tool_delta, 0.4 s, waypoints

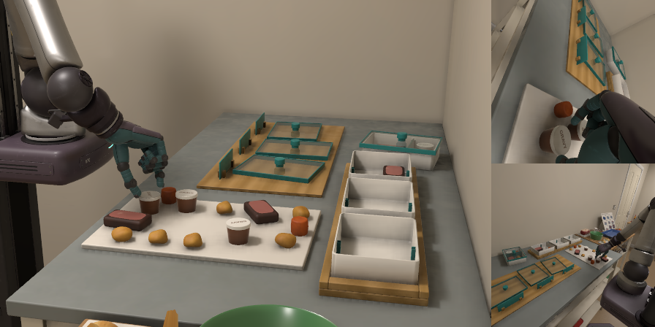R -184 409 1182, 29 94 -17, 58 -3 81, 30, tips 15 16 124, 15 78 125, 6 44 74, -10 40 66, -21 39 60. Base. Camera 1322, 0 30 96, 100 0 0

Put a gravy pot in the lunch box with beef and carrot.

R505499515500500500490t500506500i500492500m500500499r500500499l499500499 B500500500
